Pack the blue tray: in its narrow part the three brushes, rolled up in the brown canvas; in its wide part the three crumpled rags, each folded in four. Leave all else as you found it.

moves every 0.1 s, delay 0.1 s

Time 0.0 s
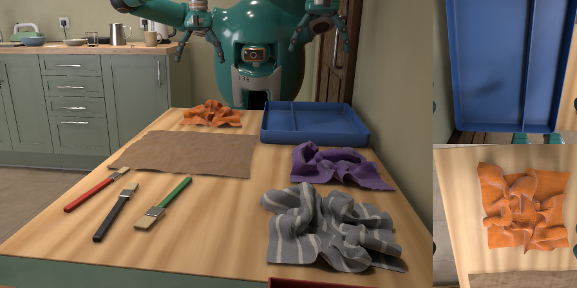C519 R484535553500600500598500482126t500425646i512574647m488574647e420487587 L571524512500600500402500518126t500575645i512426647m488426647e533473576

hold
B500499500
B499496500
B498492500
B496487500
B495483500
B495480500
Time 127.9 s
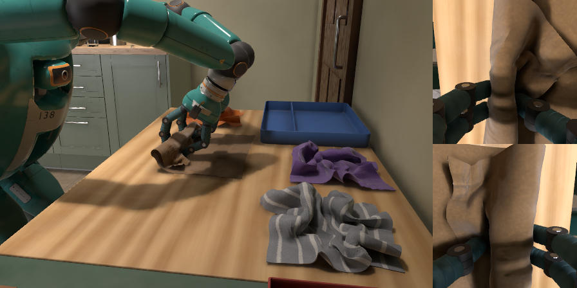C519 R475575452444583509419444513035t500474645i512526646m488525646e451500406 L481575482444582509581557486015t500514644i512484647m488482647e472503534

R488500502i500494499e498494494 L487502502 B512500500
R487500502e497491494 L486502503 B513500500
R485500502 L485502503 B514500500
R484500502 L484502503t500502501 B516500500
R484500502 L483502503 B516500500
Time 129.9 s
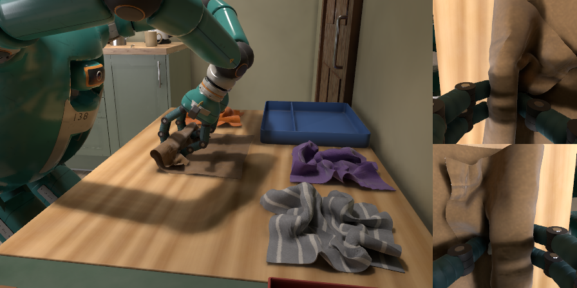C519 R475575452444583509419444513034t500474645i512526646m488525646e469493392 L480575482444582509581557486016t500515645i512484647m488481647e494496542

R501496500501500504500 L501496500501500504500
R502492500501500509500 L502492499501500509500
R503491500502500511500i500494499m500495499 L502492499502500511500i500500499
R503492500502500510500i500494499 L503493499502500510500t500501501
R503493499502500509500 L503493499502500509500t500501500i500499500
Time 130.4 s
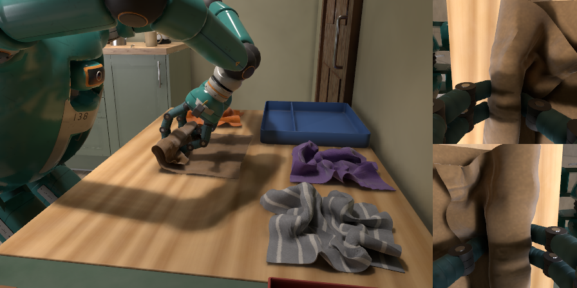C519 R475572452436576511425435513033t500474645i512525646m488524646e470496394 L481573482436576511575565487016t500516645i512484647m488482647e494499540

R503494499502499509500m500495499 L503494499502500509500
R504496500502499509500t500509497 L504496499501499508500m500503500
R504498500502500508500e504508509 L504498499501500508500
R504499500501500507500 L505500500501500507500m500503499e500508490
R505499499501500507500 L505501499501500507500m500503499
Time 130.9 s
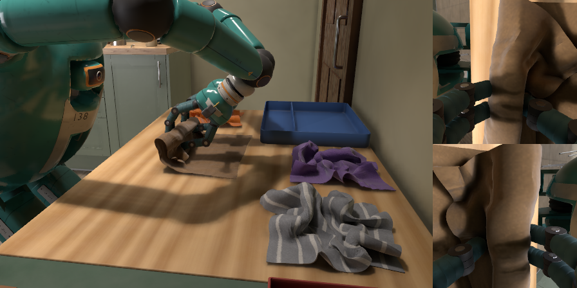C519 R477569451425564513436423510033t500474645i512525646m488524646e472501398 L482570482425565512564576489017t500517645i512484647m488483647e495504536

R506501499501500507500 L505501499502500506500m500503499
R506502499502500506500 L506502499501500506500m500503499
R507501499502499506500 L508501499501500506500
R508501499501500506500 L508502498501500506500
R508502499501500505500 L508503498501500505500
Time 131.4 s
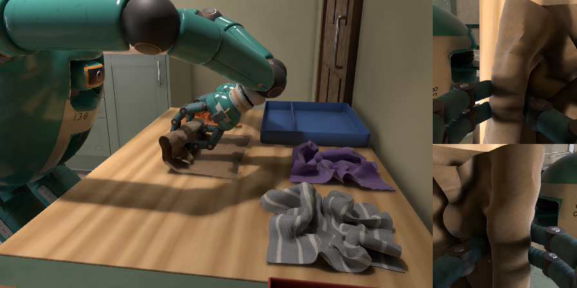C519 R480569451417554514446416509033t500474645i512525646m488523646e474507403 L486570481417555513554584491017t500517645i512484647m488484647e494510530

R509503499501500504500 L509503499501500505500
R509504499501499504500 L509503499501500505500e496510481
R509503499501499504500 L509503498501500504500e495507480
R505502499 Le498504487
R501501499500500501500
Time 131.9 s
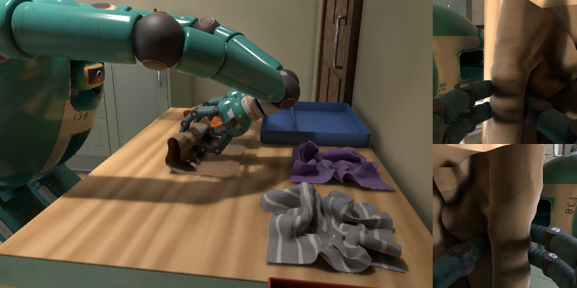C519 R485570450413547514454412508033t500474645i512525646m488523646e475514410 L490571481413547514546588492017t500518645i512484647m488484647e492516521

L500500500
hold
hold
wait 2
R500500500501500500500
R500501500 L500502500
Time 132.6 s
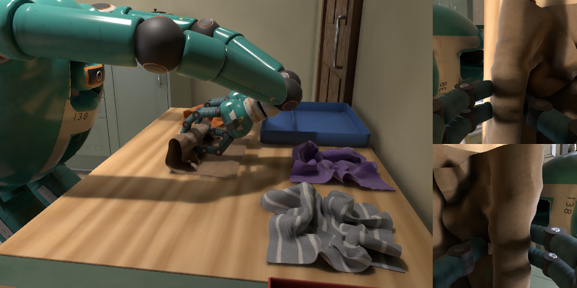C519 R485571450412546514454411508033t500474645i512525646m488523646e475515411 L491571480413546514546589493016t500518645i512484647m488485646e492516521

R500504500500500499500 L500505500500500499500m500501499
R501506500500500498500 L500506500500500498500m500501500
R501505500500500497500 L501505500499500497500
R501503500500500495500t500509498i500495499 L501503500499500496500t500502500i500498500m500498500
R502501500499500493500t500505499i500498500m500499500 L502502500499500493500
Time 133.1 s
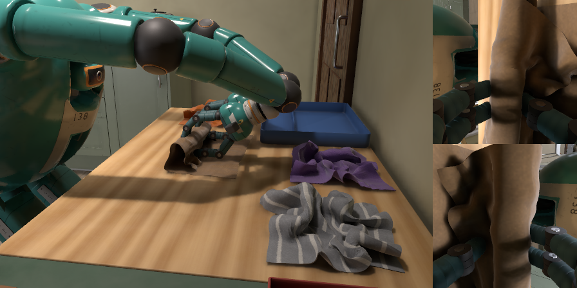C519 R486573450414549514452413508033t500474645i512525646m488523646e475516411 L491574480414549514549587492017t500518645i512484647m488484647e492516521

R503499500498500490500t500498500i500503501m500504501 L503500500499500490500t500504500i500496500m500496499
R505499499498500488500t500496500i500504500m500505501e499478489 L504499500498500488500m500496499e503477512
R507499499498500486500t500493500i500506500m500507501 L505499499497500486500t500504500i500496500m500495500
R507499499498500484500m500505500 L505499499497500485500m500497501
R507499499498500484500t500495500i500505500m500505500 L506499499498500485500t500504500i500496500m500496501
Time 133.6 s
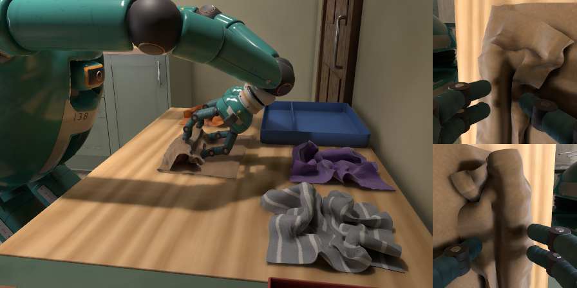C519 R488573450426567512434425511043t500469645i512529647m488529647e474507406 L493574480426567512566575489027t500523645i512479647m488478646e494507527

R507498498497500485500 L506499499498500486500
R507499498498500487500 L506500499498500487500t500503500i500496500m500497500
R507500499498500489500e497484494 L506500499498500488500t500502500e498483508
R507501499498500490500i500501500m500501500 L507500499498500490500t500503500i500497500m500497500e498484506
R508501499499500491500 L507500499498500490500
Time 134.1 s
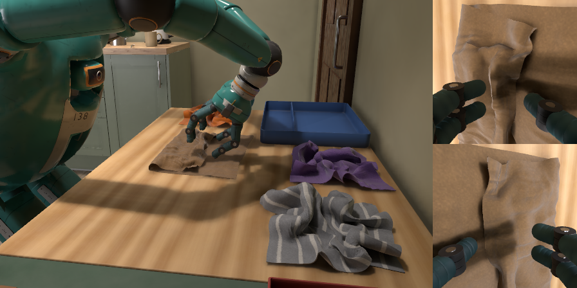C519 R492573449445583509418444514050t500465645i512533646m488533647e472497400 L497574479445583510582556487036t500527645i512474647m488474647e494497533

R507501499499500491500m500501500 L507501499498500491500t500503500i500497500m500497500
R507501499499500491500 L507501499498500491500
R507501499499500492500t500499500i500501500m500501500 L508500499499500491500t500503500i500497500m500497500
R507502499499500492500m500501500 L507500499499500491500
R506502499498500492500 L506501498498500492500t500502500i500498500m500498500
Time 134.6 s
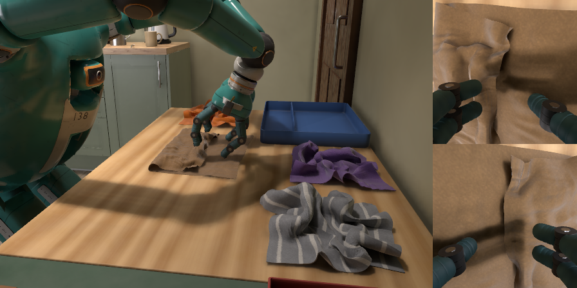C519 R497574448459591507410458514052t500465645i512534646m488534647e471493398 L501575479460591507590541485043t500531645i512470647m488470647e493492536

R505501498498501492500 L506501499498500492500
R505501499499501492500 L505500499499500492500t500502500i500498500m500498500e498490502
R505501499499500492500e499495498 L504500499499500493500e498489501
R503501500499500494500e499493499 L504500499499500495500t500501500
hold
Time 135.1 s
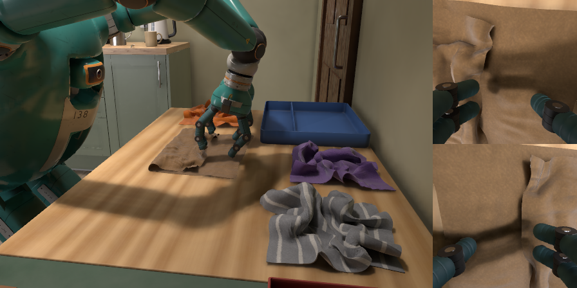C519 R500575447473596504405472516052t500465645i512534646m488534647e469489396 L504575478473596504595528484048t500533645i512468647m488468647e492487537

R501499500500500499500 L501500500500500499500
hold
hold
R500500498500500499500t500502500i500498500m500498500 L501500502t500498500i500502500m500502500
R501501496t500510498i500493499m500493499 L502501504500500499500t500491499i500507499m500507499
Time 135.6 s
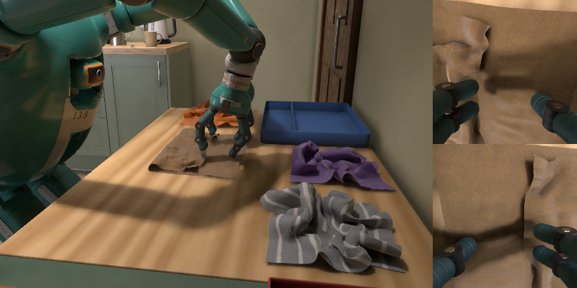C519 R500575447475597504405474516052t500465645i512534646m488534647e469488396 L505575478474597504595526484048t500533645i512468647m488468647e492486537

R502501496500500499500t500505500i500495500m500495500 L503501504t500498500i500502500m500502500
R502501496500500498500t500505499i500496499m500495499 L503500503500500498500t500489497i500510498m500510498
R501500496499500498500t500514497i500488498m500488498 L503500503499500498500t500498500i500503500m500503500
R500500497499500498500t500503501i500496501m500496501 L502500503499500498500t500494499i500504499m500505499
R500500498500500498500t500501501i500497501m500498501 L502501504500500498500t500486496i500511497m500511497
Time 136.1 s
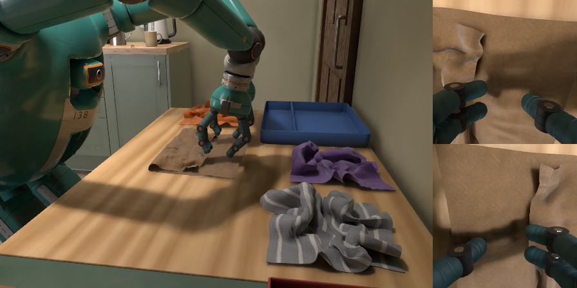C519 R501575445477597504404477516029t500478643i512524645m488523645e468487394 L506575480477597504596523484031t500524644i512476646m488476646e492486539

R501501497500500498500t500502500i500498500m500498500 L501501503500500498500t500498501i500503501m500503501
R501501497500500498500t500502501i500498500m500497500 L501501502500500498500t500501502i500502501m500501501
R500501498499500497500t500505499i500496499m500495499 L501501502500500498500t500501502i500500501m500500501
R499502499t500514495i500488497m500488497 L500502501499500498500t500500501i500501501m500501501
R499503499500500498500t500502501i500497501m500497501 L500503501499500497500t500495498i500504499m500504499
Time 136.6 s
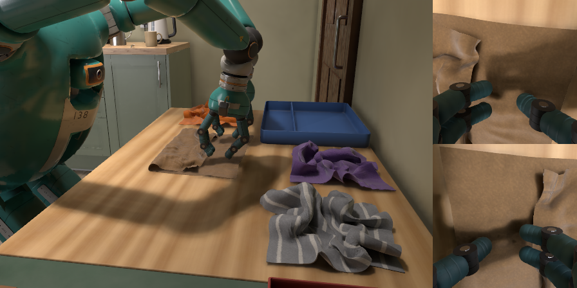C519 R501576444482598503403482516022t500480644i512521646m488520646e467486392 L507576481481598503597520484021t500519645i512481646m488481646e492485541

R499505499500500497500t500497502i500502501m500501501 L500504501500500497500t500499501i500502501m500502501
R499505499500500497500t500502500i500498500m500498500 L500505501500500497500t500496499i500503499m500503499
R499506500499500497500t500500501i500498501m500499501e500496503 L499506501499500497500t500489496i500509497m500509497
R499507500499500497500t500505499i500496499m500496499 L500506501499500496500t500498499i500503499m500503499e499497500
Rt500511496i500491497m500490497 L499504501t500493497i500506498m500506498
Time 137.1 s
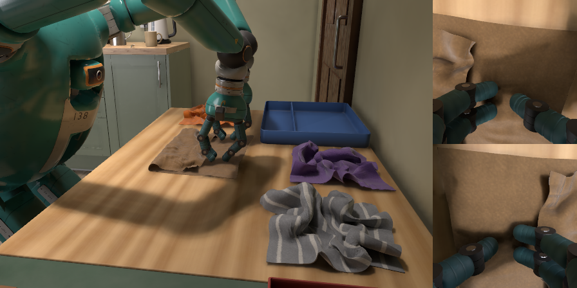C519 R500579444487599502402486516014t500485644i512516646m488515646e467485392 L507579482486599502598514484006t500511642i512487645m488487645e492485542

Rt500498501i500500501m500501500 Lt500506503i500496502m500496502
Lt500506503
Li500496502
Rt500494501i500505500m500505501 Lt500505501i500496501m500496501
R499501500t500495501
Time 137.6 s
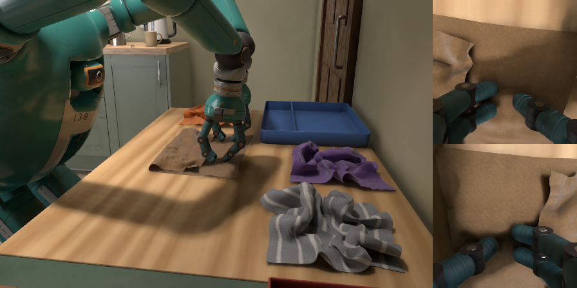C519 R500579444488599502402488516013t500485645i512515647m488515646e467485392 L507579482488599502598512484015t500516645i512485646m488485646e491484542

R498501500t500493501i500504500m500504501 L499501500t500505500i500495500m500496500
R498501500500500499500t500493501i500504500m500504500 L498501500500500499500m500496500
R498501500500500498500t500491501i500504500m500504500 L498500500500500498500t500504500i500496500m500496500
R498501500500500498500t500490501i500504500m500504500 L498500500500500498500t500505500i500496500m500496500
Rt500490501i500504500m500504500 L498500501500500498500t500505500i500496500m500496500
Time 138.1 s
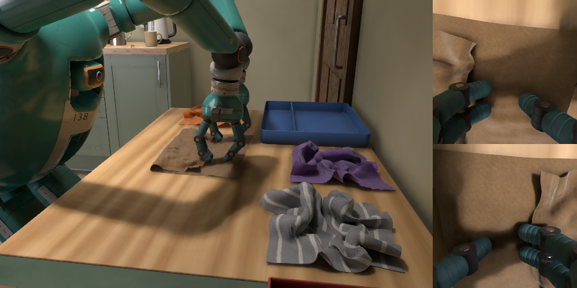C519 R499579444490599502402490516026t500477645i512521646m488521647e467484392 L506580482490599502598511483026t500522645i512479647m488479647e491483542

R499502500499500499500t500491500i500504500m500504500 L498500501i500496500m500496500
R498502500t500491500i500505500m500505500 L499500501499500499500t500504500i500496500m500495500
R498501500500500499500t500491500i500504500m500505500 L499500500t500504500i500496500m500495500
R498501499500500499500t500490500i500506500m500506500 L498500500500499499500t500504500i500496500m500496500
R498501499 L498500500t500504500i500496500m500496500
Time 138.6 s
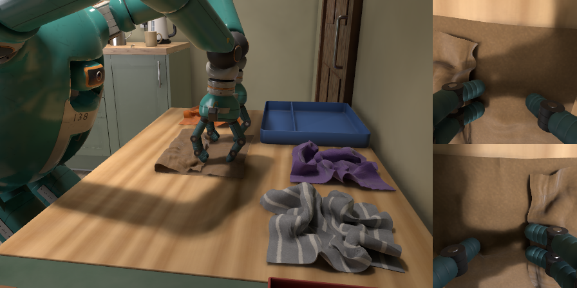C519 R499579444492600501402492516043t500467645i512527646m488527647e466483392 L505579482492600501598508484039t500529645i512473647m488473647e491482543

R498501500500500499500t500492500i500505500m500505500 L498500501500500499500t500504500i500495500m500496500
Rt500495501 L498500501t500504500i500495500m500496500
R498501500t500494501i500505500m500505500 L498500500500500499500t500504500i500496500m500496500
R498501500 Lt500504500i500496500m500495500
R498501500500500500500t500494500i500506500m500506500 L498500500t500504500i500496500
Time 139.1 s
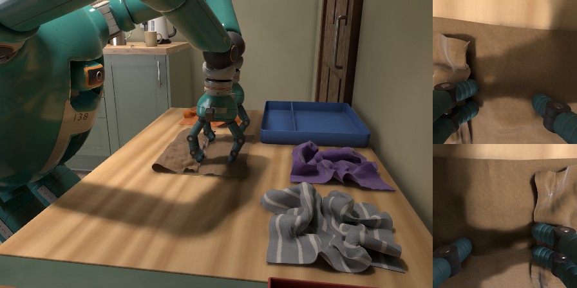C519 R497579444493600501401493516057t500459645i512534646m488534647e466483391 L504580482493600501598507484051t500535645i512467647m488467647e490481543

R498501500i500504500m500504500 L498500500500500499500t500504500i500495500m500495500
R498501500500501499500t500494500i500505500m500506500 L498500500t500504500i500496500m500496500
R498501500m500504500 Lt500505500i500495500m500495500
R498501500t500494500i500505500m500506500 L498500501
Rt500496500m500505500 L498500501t500505500i500495500m500495500
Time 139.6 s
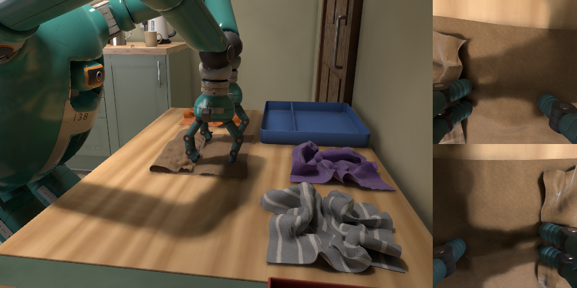C519 R496580444495600501402495517069t500454645i512540646m488540647e465482391 L503579482494600501599506484063t500541645i512461647m488461647e490481543

R498501500t500494500i500505500m500508500 Li500496500
R498500501499500500500i500504500m500505500 L499501500499500499500t500505500i500495500m500495500
R498500500m500502500 L498500500
Rt500501500 Li500497500
Rt500504500 L499500500
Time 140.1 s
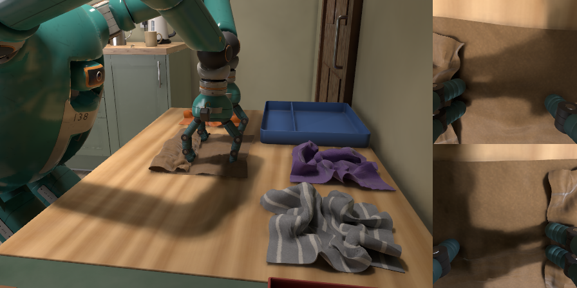C519 R496580444495600500402495517081t500448645i512545647m488546647e465482391 L502579483495600500599505484075t500547645i512455647m488455647e490480543

hold
Rt500503500
Rt500501500i500502500m500501500 Lm500499500
Rt500499500i500503500m500502500 Lt500502500i500497500m500497500
R499501501t500500501i500502500m500501500 L499500500t500501500i500499500m500499500
R498501501t500496500i500504500m500504500 L498500500t500504500i500495500m500496500
R498501501500500499500t500498500i500501500m500501500 Lt500501500i500499500m500499500
R498501500t500493500i500505500m500506500 L499500500500500499500t500506500i500494500m500494500
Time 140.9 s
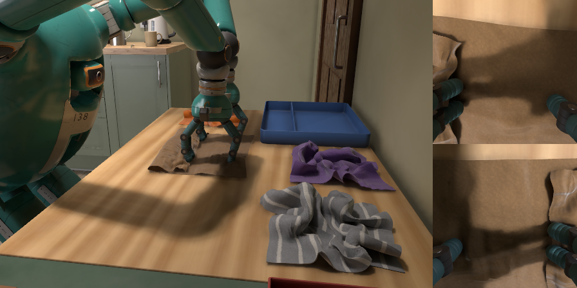C519 R495579444495600500402495517080t500450646i512548647m488547647e465482391 L501580483495600501599505484079t500549645i512453647m488452647e490480544

Rt500496500i500501500m500501500 L499500501t500502500i500499500m500499500
R498500500t500492500i500506500m500508500 L498500501t500506500i500493500m500494500
Rt500495500i500500499m500501500 Lt500502500i500499500m500501500
R498500500t500492499i500507500m500507500 L498500500t500506500i500493500m500493500
Rt500495499i500501500m500501500 Lt500503500i500499500m500499500
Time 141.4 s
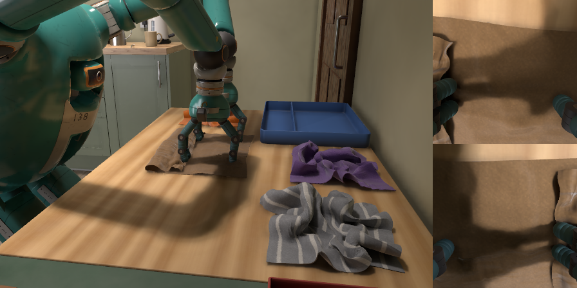C519 R494580445496600500401496517094t500442646i512553647m488553647e465481391 L501579483496600500599504484090t500555645i512447647m488447647e490480544

R499500500t500492499i500507501m500507500 L498500500t500506500i500493500m500492500
R499500501t500499500i500501500m500501500 Lt500503500i500499500m500499500
R498500501500500499500t500498501i500507500m500508500 L499500500t500506500i500492500m500493500
R498500500t500502501i500501500m500502500 L498500500500500499500t500503500i500498500m500498500
R498500500t500497500i500507499m500508499 Lt500506500i500493500m500493500
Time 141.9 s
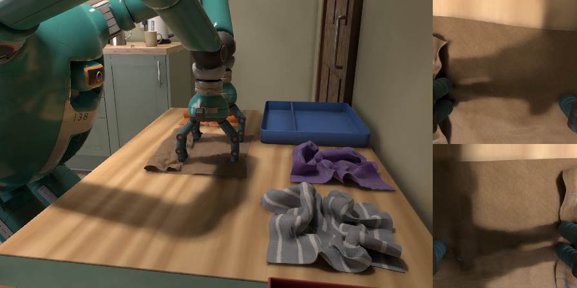C519 R493580445497600500401496517105t500436645i512558647m488558647e465481390 L500580483496600500599504484102t500561646i512442647m488442647e490479544

Rt500499500i500502500m500502499 L498500501t500502500i500498499m500498499e499497498
R499500500t500495500i500507500m500507500 Lt500505500i500493499m500493499e499497498
R498500500t500498500i500502500m500503500 L498500500t500502500i500498500m500498500
Rt500495500i500506500m500507500 L498501500t500505500i500493500m500493500
R498500501t500497500i500502500m500502500 Lt500503500i500498500m500498500
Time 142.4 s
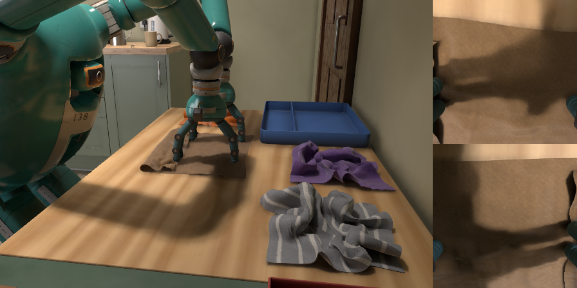C519 R493580445497600500401497517117t500432645i512566647m488566647e465481390 L499580483497600501599503484117t500568645i512434647m488434647e489478543

Rt500495500i500506500m500506500 L499500500t500505500i500494500m500494500
R498500500 L498500500
hold
hold
hold
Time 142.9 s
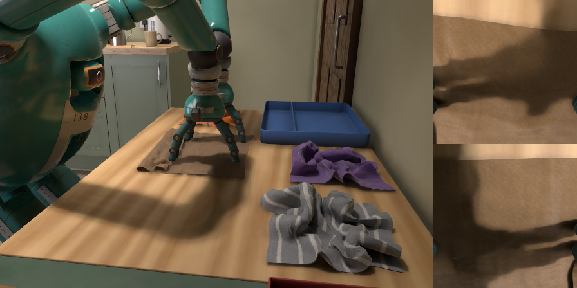C519 R492580445497600500401497517126t500426645i512573647m488572647e464480390 L498580483497600501599503484126t500574645i512427647m488427647e489478543

hold
Rt500501500i500499500 Lt500499500m500501500
R500499500t500505502i500497501m500498501 L500498500t500497501i500502501m500502501
R500496500t500516504i500489503m500489503 L500496500t500489503i500508502m500508502
R501491500500501499500t500529505i500478505m500478505e497492500 L500491500500498499500t500496500i500504500m500505500
R501485500500503499500t500538502i500471504m500471504e495488499 L501485500500497499500t500498499i500502499
R501480499500504499500t500530499i500475502m500476502e494487499 L501480501500496499500t500500498i500501498m500501498
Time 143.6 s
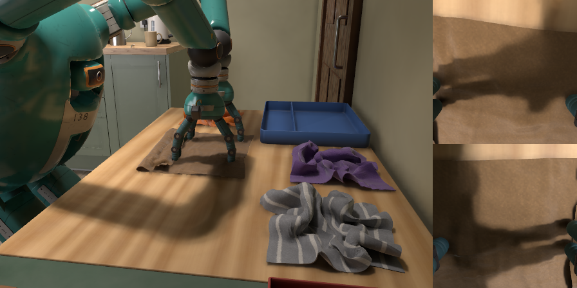C519 R492578445497600500402497517103t500442649i512562650m488562650e464479390 L498578483498600500599503485117t500567647i512433648m488433648e489477544

R501478499500505499500t500481495i500511495m500512495 L501478501500495499500t500498499i500503499m500503499
R501481499499505499500t500472496i500520495m500520495 L501481501500495499500t500497500i500504500m500504500
R502486499499505499500t500484498i500510497m500511497 L502486501500495499500t500496500i500505500m500505500
R502493499500508499500t500494497i500504497m500505497 L503493501500492499500i500505500m500505500
R502497498500512500500t500501498i500499498m500500498 L503497500500488499500t500497500i500505500m500505500
